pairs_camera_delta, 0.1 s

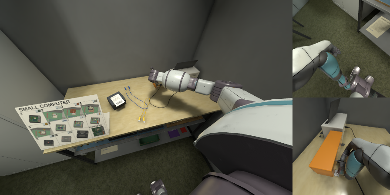R 140 -127 982, -15 27 95, 98 -5 17, 0, tips 24 43 133, 27 68 136, 9 56 78. L -233 668 538, 47 52 71, 88 -36 -32, 119, tips 21 14 152, 30 -130 154, 6 -130 154. Base. Head -31 49. Camera 1495, 0 -66 -75

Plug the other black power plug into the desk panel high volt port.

R: position x=-2 y=-4 z=+4 rotation rx=-1.3 ry=+1.0 rz=+0.7 thumb thumb_x=+5 thumb_y=+29 thumb_z=-18 index index_x=+6 index_y=-27 index_z=-20 middle middle_x=+0 middle_y=+0 middle_z=+2 | L: position x=+0 y=+0 z=+0 thumb thumb_x=+0 thumb_y=+0 thumb_z=+0 index index_x=+0 index_y=+0 index_z=+0 middle middle_x=+0 middle_y=+0 middle_z=+0 | base forward=+0 left=+0 turn_left=+0.0
